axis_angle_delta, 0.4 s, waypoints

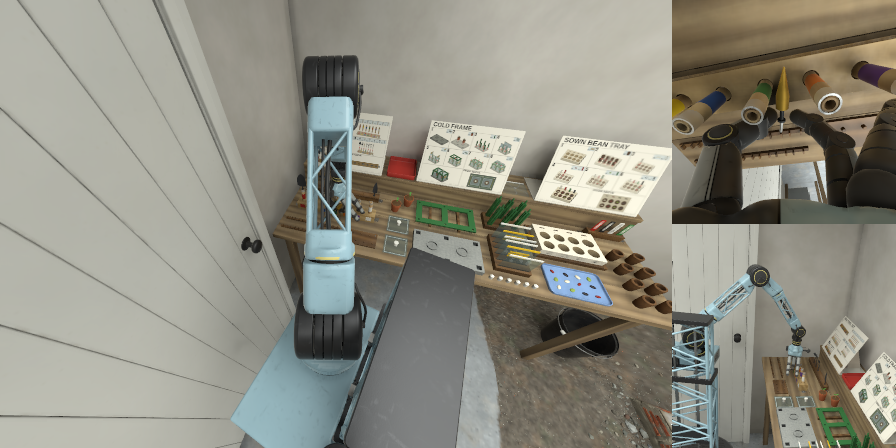R 337 -591 69, 1 4 -100, -100 3 0, 16, tips 0 -21 176, 30 125 157, 0 18 178, -30 125 157. Base. Head -63 49. Camera -24 133 873, 30 -59 -75, -89 -45 0

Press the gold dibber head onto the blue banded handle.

position: 0.2 0.1 -0.4; gripper: 1.1; thumb: 0.0 0.4 0.0; index: 0.0 0.0 0.0; middle: 0.0 -0.3 0.0; ring: 0.0 -0.1 0.0
base: 0.0 0.0 0.0
head: 0.1 0.0
